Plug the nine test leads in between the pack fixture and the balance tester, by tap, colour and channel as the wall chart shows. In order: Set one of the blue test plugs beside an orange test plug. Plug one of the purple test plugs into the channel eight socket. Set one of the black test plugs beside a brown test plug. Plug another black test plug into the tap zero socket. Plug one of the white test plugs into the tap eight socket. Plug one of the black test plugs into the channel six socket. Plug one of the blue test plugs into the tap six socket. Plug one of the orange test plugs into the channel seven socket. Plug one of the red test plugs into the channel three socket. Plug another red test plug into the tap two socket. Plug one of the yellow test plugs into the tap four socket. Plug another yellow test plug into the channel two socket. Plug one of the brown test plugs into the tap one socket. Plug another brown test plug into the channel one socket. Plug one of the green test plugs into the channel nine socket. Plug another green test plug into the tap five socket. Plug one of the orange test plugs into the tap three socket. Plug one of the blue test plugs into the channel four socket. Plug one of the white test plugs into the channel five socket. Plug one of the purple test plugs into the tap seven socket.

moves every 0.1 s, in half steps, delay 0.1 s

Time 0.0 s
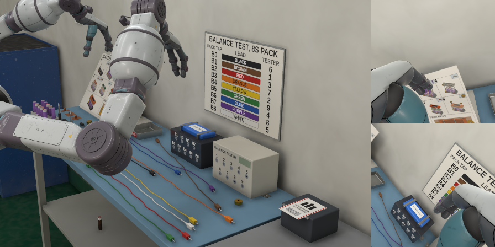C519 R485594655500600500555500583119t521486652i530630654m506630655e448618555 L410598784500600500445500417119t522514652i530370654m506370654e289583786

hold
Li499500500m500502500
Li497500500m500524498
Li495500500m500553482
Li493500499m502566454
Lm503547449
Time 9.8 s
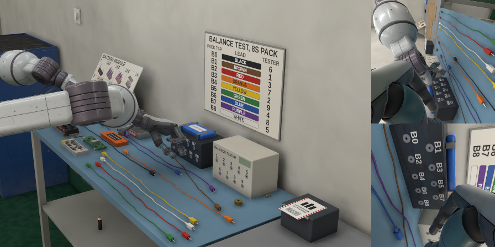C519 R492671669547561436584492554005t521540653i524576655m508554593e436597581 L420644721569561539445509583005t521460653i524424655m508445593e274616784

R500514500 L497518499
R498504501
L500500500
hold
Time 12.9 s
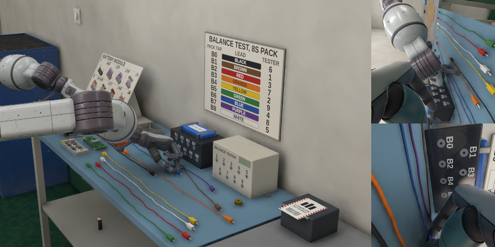C519 R490684671549561438583491556000t519545653i525570655m508554585e436603584 L420647721569561539445509583005t521460653i524424655m508445593e274618784

R524454463t504519494i502481493m500500496
R536442442t503512497i501487496m500500496e497474432
R547450423t503510498i501490497e496482415
R554466415t504510497m500501497e494488411
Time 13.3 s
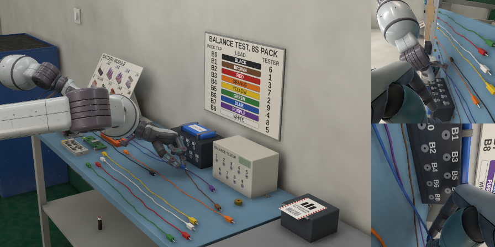C519 R497674660549561438582491556000t519544654i524570655m509554580e436599572 L419647721569561539445509583005t521460653i524424655m508445593e274618784

R558482411e491494419
R559494408t503512496i502488496m500501499e489500420
R561498407t503514496i502486495e488506421
R559498408t502511497i501489496m500501500
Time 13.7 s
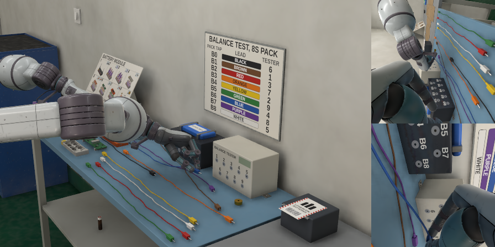C519 R510671641549561438582491556000t520544653i525570655m509555579e434598555 L420647721569561539445509583005t521460653i524424655m508445593e274618784

R559502408
R559500408500500500500t503511497
R558502406t503512496
R559500408t503511497e483514439
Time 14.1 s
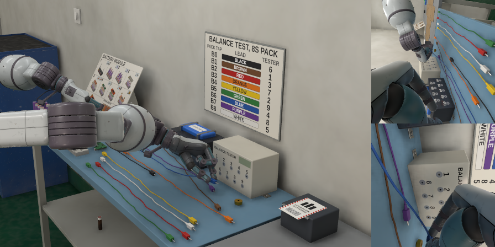C519 R523671621548561437583491556000t520544653i524570655m509556579e430599541 L420647721569561539445509583005t521460653i524424655m508445593e274618784

R559500408500500500500t503512497e482514446
R559500408i502488496e481510449
R556506407t503514496i502486495e483514453
R555504412500500500500t503513496i502488496e483512457
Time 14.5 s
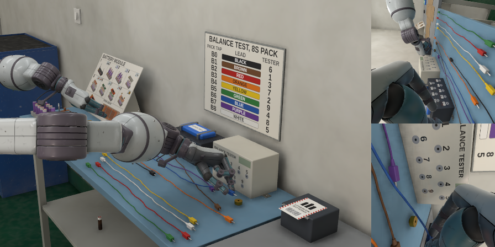C519 R535672602548561437583492555000t520544653i524570655m509556579e427602530 L420647721569561539445509583005t521460653i524424655m508445593e274618784

R543512425t503514496i502486496
R528524444t503516495i503484494
R511542468t503518494i503482493
R501556484t503512497i502488496
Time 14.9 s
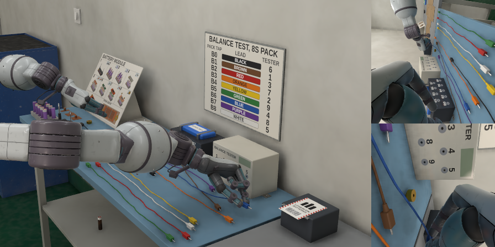C519 R542678589548561437583492555000t519544653i524570655m509556579e425605525 L420647721569561539445509583005t521460653i524424655m508445593e274618784

R497550495t503511497i501490497
R497534499
R498516501
Ri502489496
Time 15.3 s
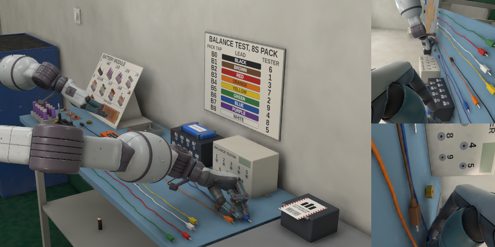C519 R542684589548561437583491555000t520544653i524571655m509556579e425607526 L420647721569561539445509583005t521460653i524424655m508445593e274618784

Rt503512497i502488496
Rt503514496i502486495
Rt503511497i502489496
Rt501504499i501496499
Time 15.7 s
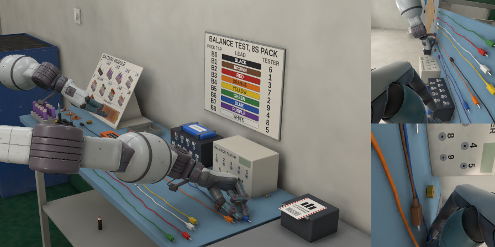C519 R542684589548561437583491555000t520544653i524571655m509556579e425607526 L420647721569561539445509583005t521460653i524424655m508445593e274618784

Rt500499500i500501500
hold
Rt500499500i500501500
Ri500501500
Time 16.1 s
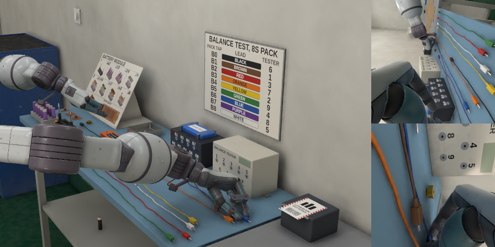C519 R541684589548561437583491555002t519542654i524572655m509556579e425607526 L420647721569561539445509583005t521460653i524424655m508445593e274618784

Rt500497500i499504500
Rt501496500i499507500m500498503
Rt502497499m500499504
Rm500499509
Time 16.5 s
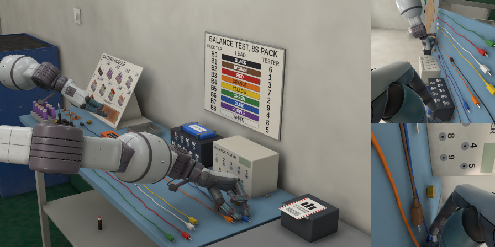C519 R542684589548561437583491555007t519539653i523577655m509555581e425607526 L420647721569561539445509583005t521460653i524424655m508445593e274618784

Rt503498500i500500499m500501506
Ri500498500m500500504
R500498500t504499501i500498500m500500503
R499486503m500500503
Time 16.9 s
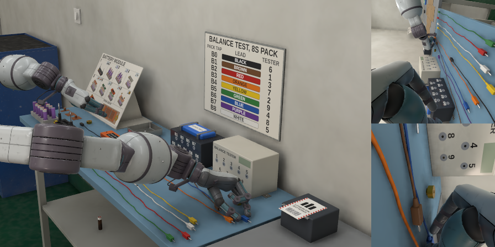C519 R542684589548561437583492555007t520538653i523577655m509555588e425607526 L420647721569561539445509583005t521460653i524424655m508445593e274618784

R496470509m500500503
R485450537502502499500t501501500m500500503
R472438565t499502500e509480522
R463444588500504500500m500500502e516480541
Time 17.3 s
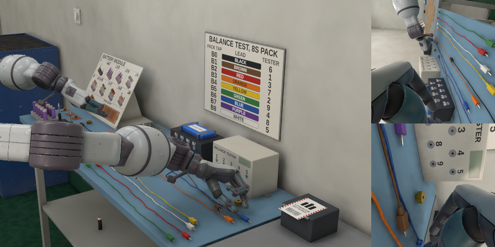C519 R537674598548562437583491554006t523539653i523577655m509555592e426603528 L420647721569561539445509583005t521460653i524424655m508445593e274618784

R459460597498506501500e522482558
R459476601500508500500
R458486604500508500500t499500500
R458494604500508500500
